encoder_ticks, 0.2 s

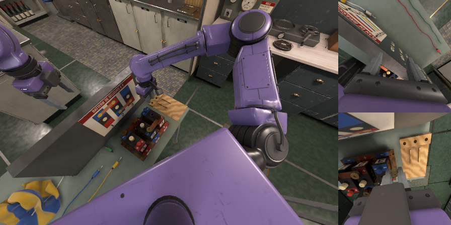R joints 117 32 60 107 -49 -82 60, 464 -98 171, 1 0 -100, 50 -86 0, 20. L joints 116 47 81 97 -30 -120 -27, 502 198 323, 0 0 -100, 88 -48 0, 66. Torso joints 818. Base. Head -27 62. Camera 107 -30 665, 42 -22 -88, -46 -89 0
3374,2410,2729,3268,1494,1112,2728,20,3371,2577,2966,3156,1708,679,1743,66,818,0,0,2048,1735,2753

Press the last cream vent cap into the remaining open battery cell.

3427,2413,2741,3369,1520,1110,2813,9,3370,2577,2966,3156,1705,680,1742,66,820,0,0,2048,1735,2753
